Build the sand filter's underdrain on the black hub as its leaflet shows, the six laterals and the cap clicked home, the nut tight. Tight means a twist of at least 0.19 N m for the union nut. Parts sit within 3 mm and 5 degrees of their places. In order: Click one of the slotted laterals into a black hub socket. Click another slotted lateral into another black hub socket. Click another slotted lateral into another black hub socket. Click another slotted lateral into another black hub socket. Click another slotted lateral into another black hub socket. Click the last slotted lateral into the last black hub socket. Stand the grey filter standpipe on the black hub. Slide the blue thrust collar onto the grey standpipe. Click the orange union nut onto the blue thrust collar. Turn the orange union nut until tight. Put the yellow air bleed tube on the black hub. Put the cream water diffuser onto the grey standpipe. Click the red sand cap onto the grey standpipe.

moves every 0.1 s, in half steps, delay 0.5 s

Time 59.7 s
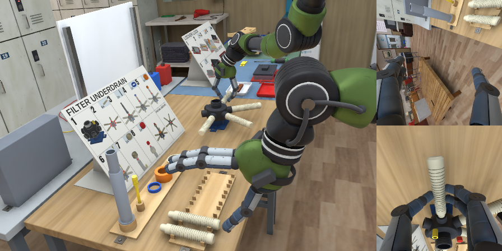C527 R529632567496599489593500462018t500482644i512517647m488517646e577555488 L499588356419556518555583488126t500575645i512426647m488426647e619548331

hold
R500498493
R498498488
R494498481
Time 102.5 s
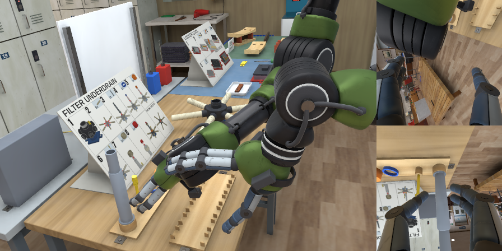C527 R463620400432570519473500404042t500470646i512529647m488529647e560556424 L499588356419556518555583488126t500575645i512426647m488426647e619548331

hold
R502500503
R503500505
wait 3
R495500503
R487502505
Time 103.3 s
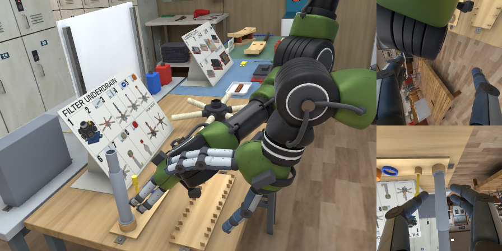C527 R463620400432570519473500404042t500470646i512529647m488529647e560556424 L499588356419556518555583488126t500575645i512426647m488426647e619548331

R474506508
R465510511
R460514514
R459514512
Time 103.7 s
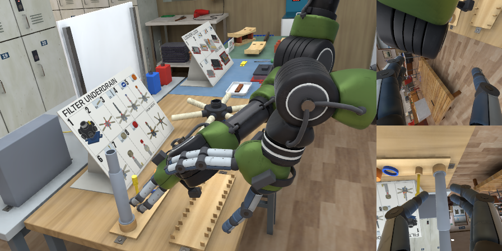C527 R463621401432570519473500404042t500470646i512529647m488529647e561556425 L499588356419556518555583488126t500575645i512426647m488426647e619548331

R463514512
R465512511
R474510510
R479508507
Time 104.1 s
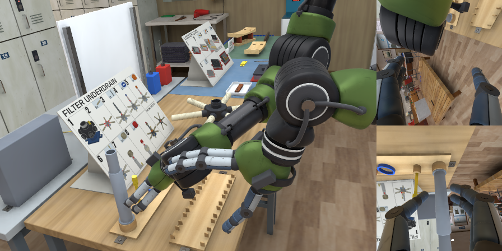C527 R459622402432570519473500404042t500470646i512529647m488529647e558554424 L499588356419556518555583488126t500575645i512426647m488426647e619548331

hold
hold
hold
hold
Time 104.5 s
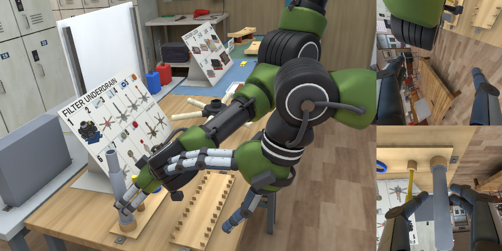C527 R452624403432570519473500404042t500470646i512529647m488529647e551551421 L499588356419556518555583488126t500575645i512426647m488426647e619548331

hold
Rt500505500i500495500m500495500
hold
Rt500505500i500495500m500495500
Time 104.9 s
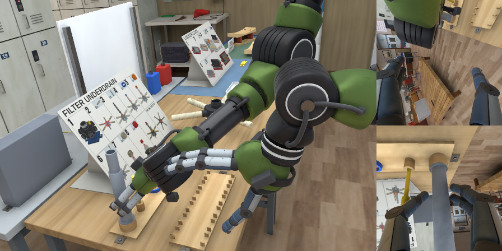C527 R450625404432570519473500404042t500470646i512529647m488529647e548549420 L499588356419556518555583488126t500575645i512426647m488426647e619548331

Rt500505500i500495500m500495500
Rt500505500i500495500m500495500
Rt500505500i500495500m500495500
Rt500501500i500499500m500499500
Rt500510497i500493498m500494498
Rt500519492i500486495m500487495
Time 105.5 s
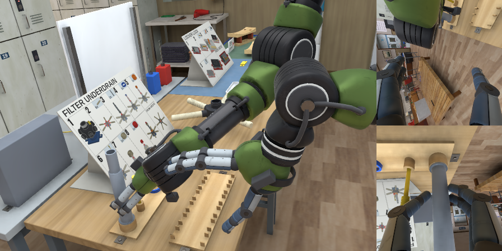C527 R450625404432570519473500404032t500475646i512525647m488524646e548549420 L499588356419556518555583488126t500575645i512426647m488426647e619548331

Rt500525488i500480492m500481492
R501496502t500523489
R503490501i500479492m500481493
R501478502
R502464503
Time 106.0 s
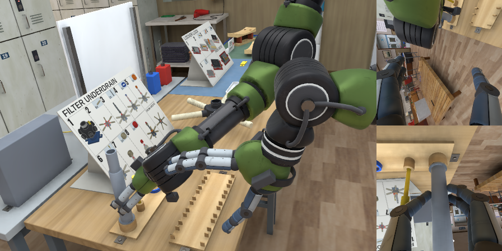C527 R450625404432570519473500404027t500478646i512522647m488521647e548549420 L499588356419556518555583488126t500575645i512426647m488426647e619548331

R499456514502502499500
R492452534501506497500
R486456568501512497500
R484462606502516499500
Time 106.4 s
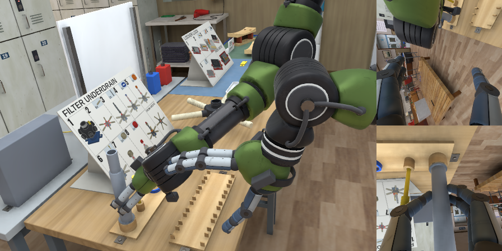C527 R450625404432571519473500404024t500481644i512522646m488520646e548549420 L499588356419556518555583488126t500575645i512426647m488426647e619548331

R496470638501520502500
R516472657499522505500
R540474663497524506500
R563472662496524509500
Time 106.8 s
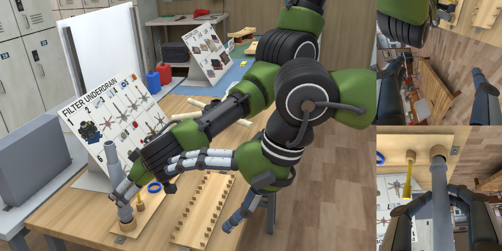C527 R449619406432571520472500404024t500481644i512522646m488520646e550551422 L499588356419556518555583488126t500575645i512426647m488426647e619548331

R580472657498524508500
R592474653498524508500
R598476647500524507500
R602476642500524504500
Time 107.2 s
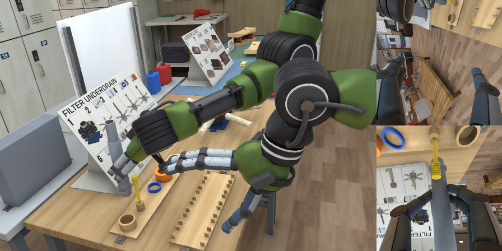C527 R448614425435571526463500407024t500481644i512522646m488520646e553554431 L499588356419556518555583488126t500575645i512426647m488426647e619548331

R604476638501526502500
R606476637503528501500
R608476637502530499500
R608476637502532499500
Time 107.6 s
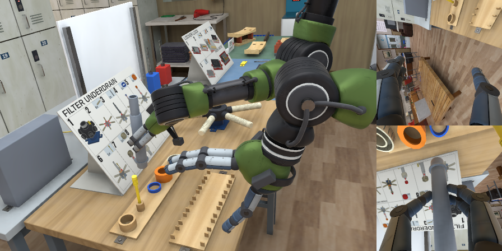C527 R459610450436569533451496413024t500481644i512522646m488520646e568561442 L499588356419556518555583488126t500575645i512426647m488426647e619548331

R606474637501536497500
R603476639501538497500
R601476640501540497500t500521491
R598476644502542496500
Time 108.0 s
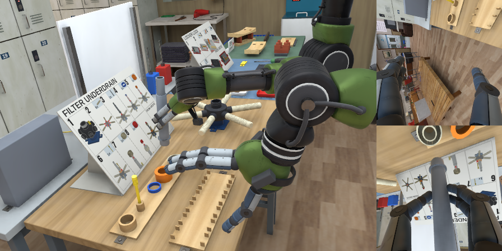C527 R475606473440568541440495420024t500481644i512522646m488520646e583564448 L499588356419556518555583488126t500575645i512426647m488426647e619548331

R597476645501544495500
R590474646501544495500
R583480637499542494500
R568488620499536494500
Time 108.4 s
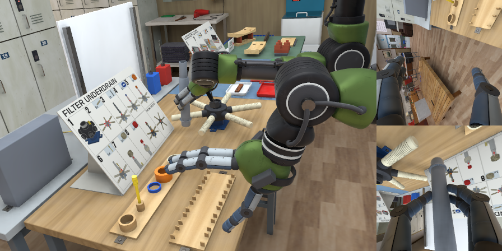C527 R492602496449569551427496432024t500481644i512522646m488520646e593564449 L499588356419556518555583488126t500575645i512426647m488426647e619548331

R551500589500526496500
R530506557501516497500
R516508528
hold
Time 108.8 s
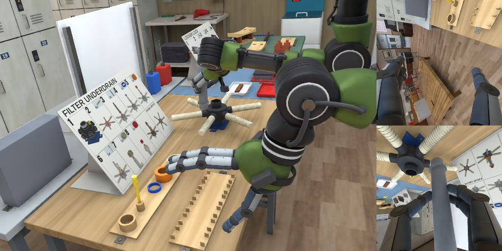C527 R508599519463570561413497451024t500481644i512522646m488520646e594564448 L499588356419556518555583488126t500575645i512426647m488426647e619548331

hold
hold
hold
hold
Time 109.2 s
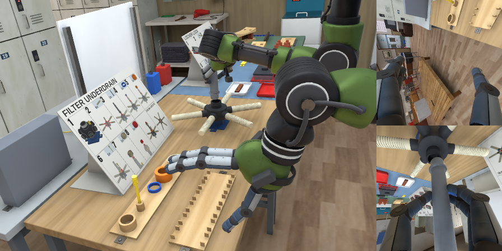C527 R517598535475572565406499465024t500481644i512522646m488520646e589564450 L499588356419556518555583488126t500575645i512426647m488426647e619548331

hold
hold
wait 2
R501500497
hold
